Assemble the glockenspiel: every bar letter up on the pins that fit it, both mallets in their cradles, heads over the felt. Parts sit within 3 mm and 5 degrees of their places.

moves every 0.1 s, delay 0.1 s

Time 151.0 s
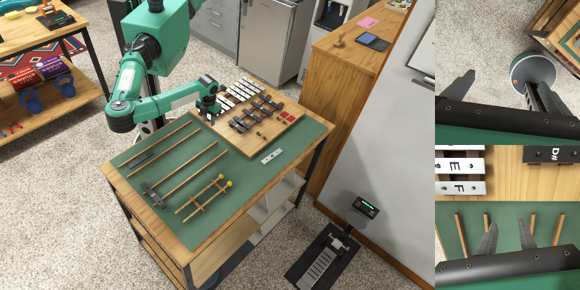C549 R485740491500600501577500436034e408679440 L540689666500600499467499405110e502670742

R464499443499539501500
R464499442499538501500
R464500442499537500500
R464499442499535500500
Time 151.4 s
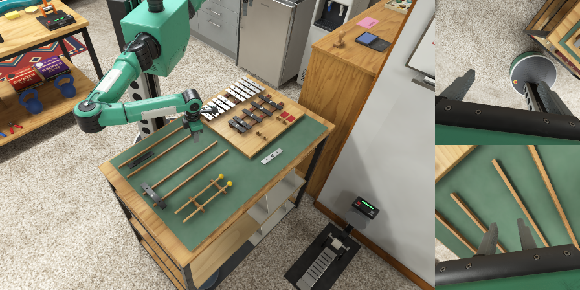C549 R472740469500600501535500406034e381682444 L540689666500600499467499405110e502670742

R464499443499534500500
R464499443499532500500e470507515
R464499443499530501500e475507513
R464500443499527501500e481508511
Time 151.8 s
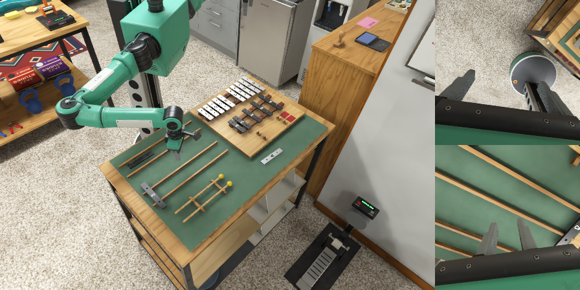C549 R455740442501600500479500402034e363685451 L540689666500600499467499405110e502670742

R465502444499525500500
R465506445499524500500
R467509449499522500500
R474511460499518500500
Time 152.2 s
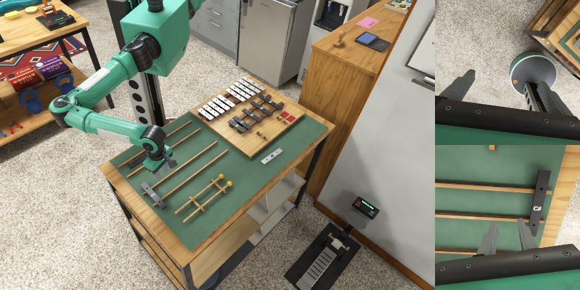C549 R440742418500600501444501417034e356687455 L540689666500600499467499405110e502670742

R483510472499513500500e502502499
R492506486
hold
R499499501499500501500
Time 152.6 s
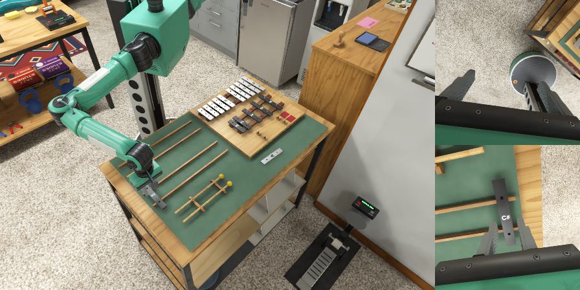C549 R433746405501600501428501430034e355687455 L540689666500600499467499405110e502670742

hold
R500499501
hold
hold
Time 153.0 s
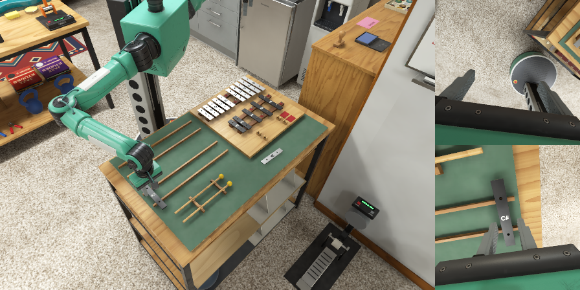C549 R432746405500600500428500430034e355687455 L540689666500600499467499405110e502670742

R500499502
hold
hold
hold
R500506503
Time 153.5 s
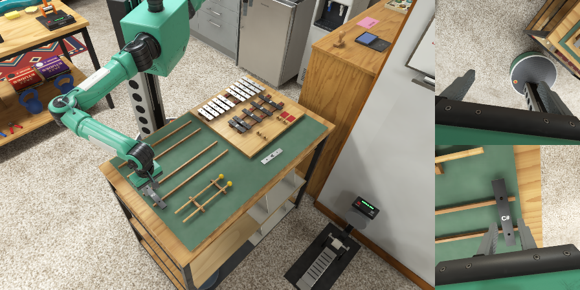C549 R433746406500600500428500430034e355687455 L540689666500600499467499405110e502670742

R500514505
R500520504
R500522503
R499518502
